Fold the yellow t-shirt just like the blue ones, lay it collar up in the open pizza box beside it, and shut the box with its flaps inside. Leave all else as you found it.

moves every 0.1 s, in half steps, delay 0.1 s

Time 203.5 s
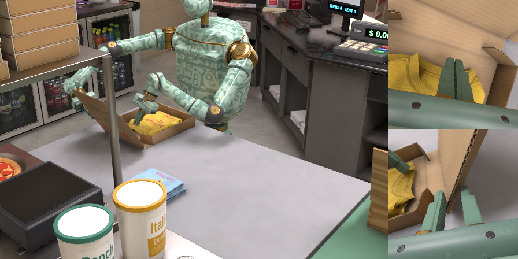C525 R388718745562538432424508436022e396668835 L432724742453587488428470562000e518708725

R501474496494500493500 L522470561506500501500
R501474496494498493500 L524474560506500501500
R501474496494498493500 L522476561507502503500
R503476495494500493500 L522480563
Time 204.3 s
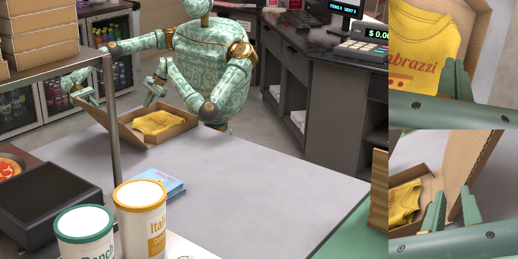C525 R389708743566527430425512434022e396668833 L441715768451587496430463561000e511705728

R499476496495500495500 L520504569509504494500e477500524
R500476498495500495500 L518506570509504494500e477498524
R502474498493500495497 L517506568508504492500e477498524
R501472496493502495500 L517510568508506492500
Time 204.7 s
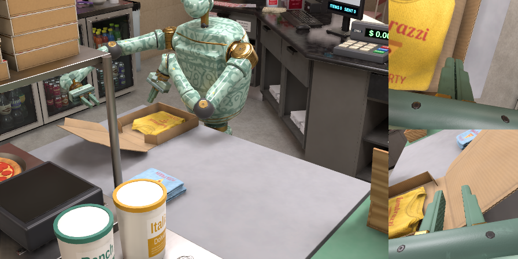C525 R388703742567521429426512434025e396668833 L445716783454589502429462560000e506705733

R501470496494502493500 L517516566510506492500
R501460496492502494497 L515524556508504492500
R501454494490502494496 L513530540505504495500
R501464496490502494500 L509526523503502497500
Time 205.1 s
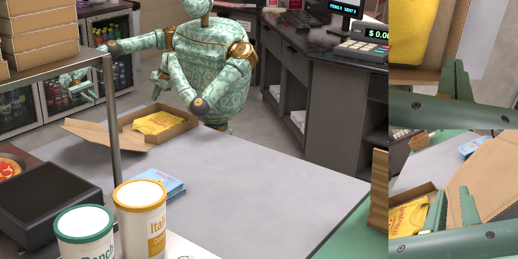C525 R388696741567514427426512434018e396666835 L448720796460591509429463560000e504707738

R500478498 L506518509
R500488498 L502510502e510516508
hold
hold
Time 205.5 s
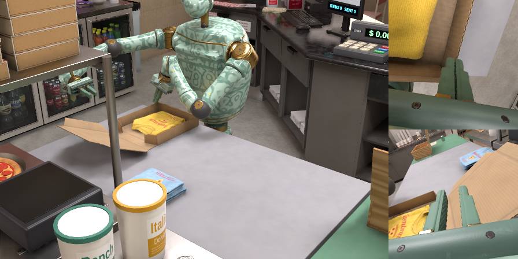C525 R388692740566510426425511434018e396666835 L449724797461591511429463560000e506710740

hold
hold
hold
R500502500502502498500 L503488495500500502500
R495504497503506495500 L503474487501500504506
